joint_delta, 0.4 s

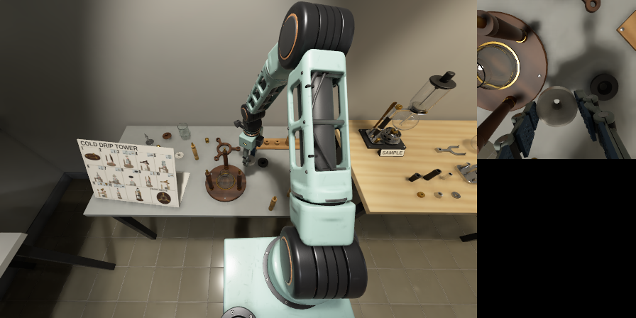R joints 1 48 11 106 -19 28 -32, 498 63 862, 0 -1 -100, 83 -56 0, 53. Torso joints 449. Base. Camera -8 132 1575, 58 -2 -82, -4 -100 0

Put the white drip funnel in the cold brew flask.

R391470499531507498581494
